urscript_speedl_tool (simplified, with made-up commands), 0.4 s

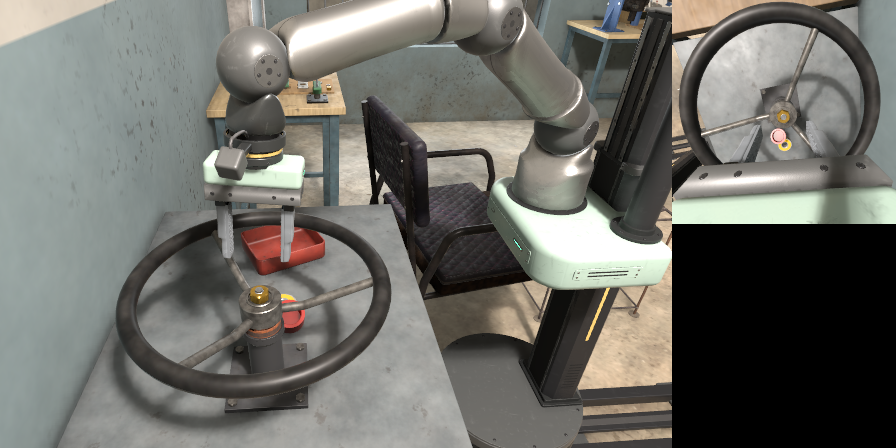R -100 345 481, -6 99 -10, -100 -6 3, 62. Base. Camera 589, 0 54 84, 100 0 0

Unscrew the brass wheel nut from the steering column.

speedl(in_tool([-0.003, 0.001, 0.074, 0.14, -0.22, -0.22]), a=5)
rq_move(110)
set_base([0.000, 0.000, 0.000])
